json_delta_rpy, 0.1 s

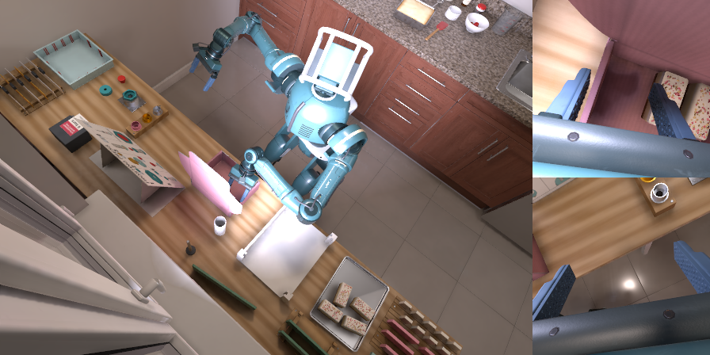R 374 -397 272, 55 1 -83, 1 -100 0, 110. L 484 97 119, 49 20 -85, 39 -92 1, 66. Base. Camera 816 514 1357, -35 -30 -89, -82 56 14

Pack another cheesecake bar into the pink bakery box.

{"left": {"position": {"x": -5.3, "y": 23.1, "z": 1.3}, "rotation": {"roll": 0.0, "pitch": 0.3, "yaw": 2.5}}}
